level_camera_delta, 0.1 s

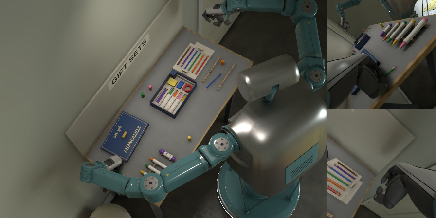R 121 1646 1170, -5 100 -7, -82 0 58, 5, tips 18 32 106, 18 61 108, 7 43 74. L -329 1802 515, -1 100 0, -67 0 -75, 0, tips 18 -37 107, 19 -54 108, 7 -43 74. Base. Camera 1799, -6 91 41, 100 7 0

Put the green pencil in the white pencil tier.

R500500500500500500499t500500500i500500500m500500500 L500500500t500499498i500502498m500500498 B500500500
